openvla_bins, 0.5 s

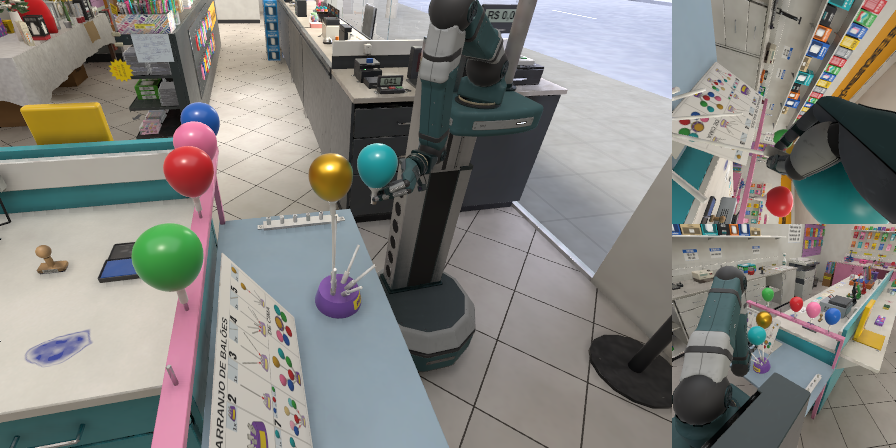R 105 -70 936, -91 41 3, 12 32 -94, 2, tips 15 33 124, 16 57 126, 6 43 68. Base. Camera 673, 3 -80 -60

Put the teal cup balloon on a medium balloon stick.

65 116 165 101 163 142 0 127 128 128 128 128 128 128 128 128 128 128 128
